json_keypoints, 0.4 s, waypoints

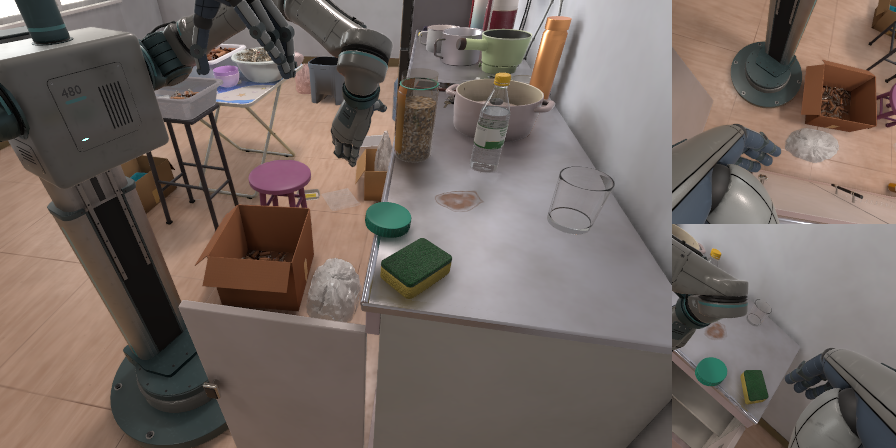R 560 0 1187, 0 0 -100, 90 45 0, 93, tips 15 -10 122, 21 103 119, 4 105 123, -13 105 119, -28 101 98. L 544 311 975, -3 82 -57, 45 52 73, 93, tips 15 14 120, 22 -108 117, 4 -109 121, -13 -110 117, -28 -106 95. Camera 940 -356 1317, -46 65 -60, 83 56 -3
{"right": {"points": [559.6, -0.3, 1307.3, 509.1, -25.4, 1187.2, 610.3, 25.1, 1187.4], "thumb": [14.8, -9.7, 122.0], "index": [21.3, 103.4, 119.1], "middle": [3.9, 105.1, 122.9], "ring": [-12.6, 105.4, 119.5], "little": [-28.4, 101.5, 98.4]}, "left": {"points": [547.8, 212.7, 1043.0, 569.9, 340.7, 1015.7, 519.0, 282.0, 933.6], "thumb": [15.2, 14.3, 120.1], "index": [21.6, -107.7, 116.9], "middle": [4.1, -108.9, 120.7], "ring": [-12.9, -109.6, 117.2], "little": [-28.1, -105.7, 95.5]}}

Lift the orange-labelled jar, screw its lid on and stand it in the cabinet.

{"right": {"points": [563.1, 5.6, 1298.9, 512.6, -19.5, 1178.8, 613.8, 30.9, 1178.9]}, "left": {"points": [513.5, 227.4, 1032.2, 562.7, 350.4, 1024.1, 492.2, 321.1, 940.6], "thumb": [15.2, 14.1, 120.2], "middle": [4.1, -108.8, 120.8], "ring": [-12.8, -109.6, 117.2], "little": [-28.2, -104.8, 95.4]}}
